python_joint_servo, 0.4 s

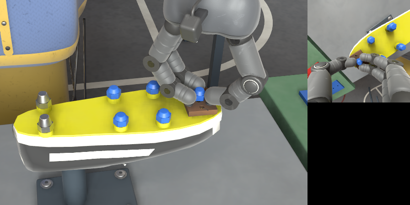R joints 141 -14 -115 98 -43 43 -25, 550 336 173, 0 0 -100, -58 -81 0, 6, tips 0 -17 158, 15 11 160, -15 11 161. Torso joints 548. Camera 1050 174 568, -77 16 -61, 17 99 4
arm.servo_j([2.453, -0.241, -2.004, 1.707, -0.752, 0.751, -0.436])
arm.gripper.move(0.006)
arm.move_thumb(0.000, -0.017, 0.158)
arm.move_index(0.015, 0.011, 0.160)
arm.move_middle(-0.015, 0.011, 0.161)
torso.move(0.548)

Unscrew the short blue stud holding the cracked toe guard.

arm.servo_j([2.458, -0.248, -2.008, 1.704, -0.753, 0.756, -0.449])
arm.gripper.move(0.009)
arm.move_thumb(0.000, -0.019, 0.158)
arm.move_index(0.015, 0.017, 0.160)
arm.move_middle(-0.015, 0.016, 0.160)
